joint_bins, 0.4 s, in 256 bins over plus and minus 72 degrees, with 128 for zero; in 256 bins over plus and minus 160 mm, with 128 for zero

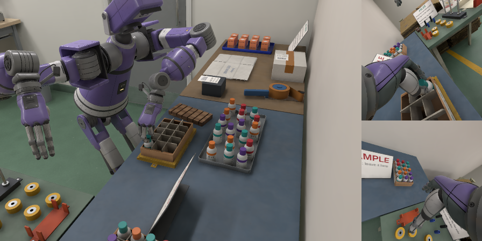R joints 125 112 -66 115 -100 86 -150, 330 -540 274, 0 0 -100, 86 -50 0, 96, tips 15 -12 123, 21 106 124, 4 106 125, -13 107 122. L joints 133 4 -111 111 69 -36 46, 362 -182 90, 0 0 -100, -26 97 0, 16, tips 15 -30 124, 24 -59 125, 6 -62 125, -10 -43 56. Torso joints 406. Base. Camera 1017 -839 741, -51 68 -53, 81 59 -2

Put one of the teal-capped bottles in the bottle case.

128 128 128 128 128 128 128 255 128 128 128 128 128 128 128 128 128 128 128 128 129 128 129 128 130 128 127 57 127 142 131 129 119 130 128 120 130 128 128 128 128 128 128 128
